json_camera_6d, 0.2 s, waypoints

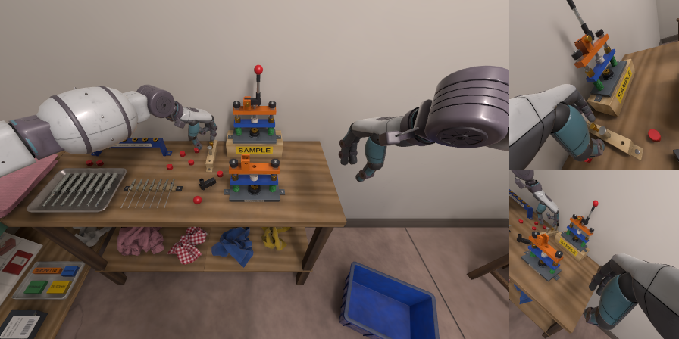R 248 -7 528, 0 69 72, -17 -71 68, 37, tips 21 30 153, 33 87 154, 9 87 155. L -191 -112 840, 3 66 75, -65 59 -48, 26, tips 21 -26 153, 22 -90 155, 9 -54 93. Base. Head 0 46. Camera 620, 0 -69 -72
{"right": {"position": [0.248, -0.007, 0.528], "rotation": [-0.985, 0.123, -0.121, -0.173, -0.710, 0.683], "gripper": 0.037, "thumb": [0.021, 0.030, 0.153], "index": [0.033, 0.087, 0.154], "middle": [0.009, 0.087, 0.155]}, "left": {"position": [-0.191, -0.112, 0.840], "rotation": [0.763, 0.470, -0.444, -0.646, 0.591, -0.484], "gripper": 0.026, "thumb": [0.021, -0.026, 0.153], "index": [0.022, -0.090, 0.155], "middle": [0.009, -0.054, 0.093]}, "base": [0.000, 0.000, 0.000], "head": [-0.004, 0.803]}

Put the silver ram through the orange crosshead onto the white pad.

{"right": {"position": [0.248, -0.007, 0.529], "rotation": [-0.985, 0.123, -0.121, -0.173, -0.710, 0.683], "gripper": 0.037, "thumb": [0.022, 0.029, 0.153], "index": [0.033, 0.087, 0.154], "middle": [0.009, 0.087, 0.155]}, "left": {"position": [-0.184, -0.101, 0.849], "rotation": [0.768, 0.457, -0.448, -0.639, 0.594, -0.489], "gripper": 0.020, "thumb": [0.021, -0.031, 0.153], "index": [0.023, -0.085, 0.155], "middle": [0.008, -0.055, 0.093]}, "base": [0.000, 0.000, 0.000], "head": [-0.003, 0.803]}
